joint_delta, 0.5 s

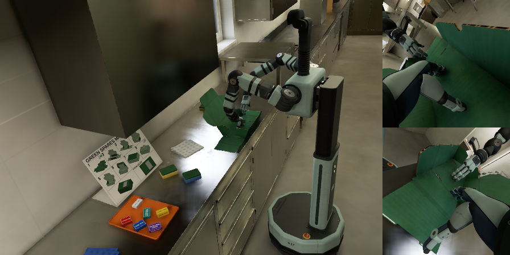R joints 99 34 54 82 31 -38 -128, 501 -138 929, 0 1 -100, -15 99 0, 81, tips 13 -28 93, 18 106 93, 4 106 95, -11 107 91. L joints 117 7 3 105 -33 -7 -81, 439 86 912, 1 -2 -100, -14 99 -3, 81, tips 13 12 102, 18 -91 104, 3 -92 104, -10 -92 101. Torso joints 810. Base. Camera -508 1666 1975, 58 -66 -48, -79 -59 -14

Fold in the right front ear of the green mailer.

R563635450659513543465500t500512508i500479512m500478510r500478511 L486491502488513498510495t502494502i500501500m499502503r500500500 T499
